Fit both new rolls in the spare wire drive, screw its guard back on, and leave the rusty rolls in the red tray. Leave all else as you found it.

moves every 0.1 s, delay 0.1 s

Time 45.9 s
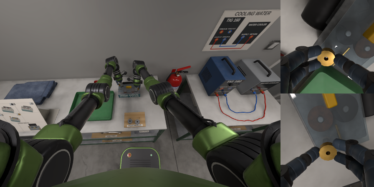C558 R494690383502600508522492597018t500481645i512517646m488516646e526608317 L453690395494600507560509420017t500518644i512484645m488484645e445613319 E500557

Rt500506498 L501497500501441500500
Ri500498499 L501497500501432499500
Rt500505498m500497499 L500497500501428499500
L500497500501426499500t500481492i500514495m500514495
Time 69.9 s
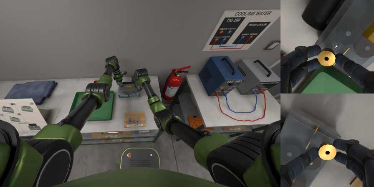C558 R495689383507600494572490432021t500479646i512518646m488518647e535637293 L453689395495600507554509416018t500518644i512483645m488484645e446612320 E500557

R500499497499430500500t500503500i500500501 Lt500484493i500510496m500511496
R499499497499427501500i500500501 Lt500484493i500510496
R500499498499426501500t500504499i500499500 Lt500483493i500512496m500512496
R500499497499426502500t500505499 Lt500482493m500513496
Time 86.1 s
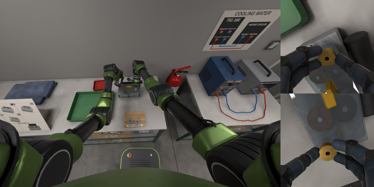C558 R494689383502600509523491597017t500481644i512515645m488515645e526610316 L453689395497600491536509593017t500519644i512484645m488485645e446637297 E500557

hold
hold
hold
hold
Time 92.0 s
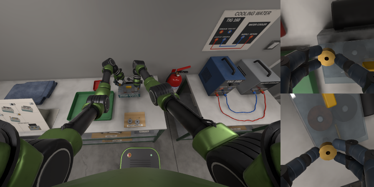C558 R494689383502600508523491597018t500481645i512516646m488516646e526609316 L453689395490599499599510502017t500519645i512484646m488484645e443629306 E500557

L499498499501426499500i500507498m500506498
Rt500509497i500495498m500495498 L499498499502426500500t500488496
L499498499502426500500i500506498
Ri500496499 L499498499502439500500t500488496m500505498
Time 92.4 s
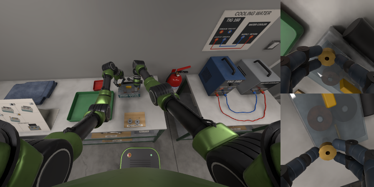C558 R494689383502600508522492597018t500481645i512516645m488516646e526609316 L453689395494599492565510575018t500519645i512484646m488484645e445636298 E500557

L500498499502461500500t500489496i500505498
Lm500504498
Rt500510496i500494498m500494498 Lt500490496i500504498
hold
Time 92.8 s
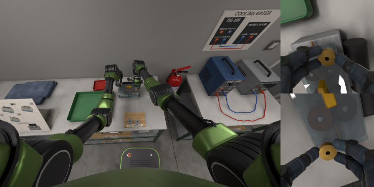C558 R494689383502600508523491597018t500481645i512516646m488516646e526609316 L453689395498600492527509596018t500519645i512484646m488484645e447638296 E500557

Lt500489496i500506498m500505498
Rt500508498i500496499m500495499 Lt500491497i500505498m500505499
Rt500503500i500499500m500498500 Lt500497499i500502499m500502499
R501498498501501500500t500499500i500501500m500501500 L500498498500501500500t500501500i500499500m500499500
R501498497500503500500t500498500i500502500m500502500 L500498498500503500500t500502500i500498500m500498500
R501498497500509500500t500497500i500504500m500504500 L500498498500508500500t500503500i500496500m500496500
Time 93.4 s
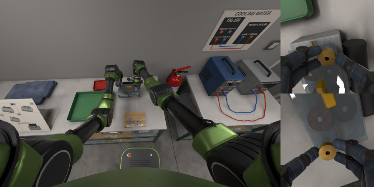C558 R494689383502600509523491597021t500479645i512517646m488517646e527610316 L453688395498600492527509596021t500521645i512483646m488483646e447638296 E500557

R500497498500525500500t500498500 L500498498500525501500
R500497498501544500500 L501498498500544501500
R501498498501557500500t500499500i500503500m500503500 L502498498500558500500
R501498498500564501500t500499500 L502498498499564500500
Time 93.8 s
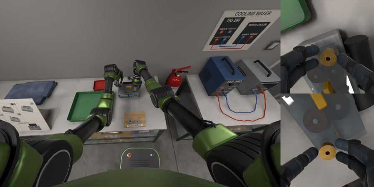C558 R494689383505600508552490585026t500477645i512520646m488521646e530618312 L453688395494600493555509583027t500523645i512479646m488480646e445636298 E500557

R501498498500566501500t500499500 L501498498500566499500
R500499498500566501500t500499500 L501498499500566499500
R500499498500566501500i500501500m500501500 L501498499500566499500
R500499498501566501500 L501498499499566499500
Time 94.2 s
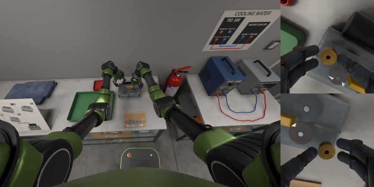C558 R494688383510599503595490528030t500476645i512522646m488523646e534629303 L453688395490599498596510524027t500524645i512479646m488479646e443630306 E500557

R500499499501566501500 L501499498499566499500
R500500499501566501500 L501499498499566499500
R500501499501566501500 L501500497499566499500i500499500
R500501499501563501500 L501499497499563500500i500498500m500499500
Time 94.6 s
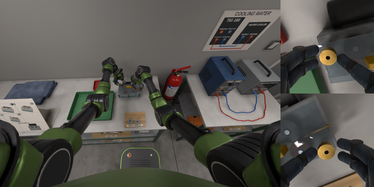C558 R495689383509600496589490456031t500476645i512523646m488523646e535635295 L452688395491600505587510452027t500523645i512479646m488479646e444619315 E500557

R500500499501545501500 L501499497499546500500
R499499499501525500500 L502498497t500501500m500498500
R500499499501510500500 Li500499501m500498501
L501498497500503500500
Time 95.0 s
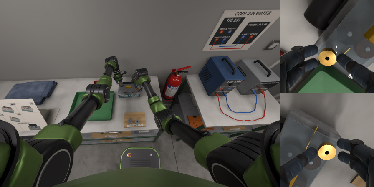C558 R494689383505600493558491419031t500476645i512523646m488523646e534637292 L453689395495600507555509417029t500524645i512477646m488478646e445612320 E500557

hold
hold
hold
Rt500505500i500496500m500495500 Lt500496501i500506500m500505500
R500499499500499500500
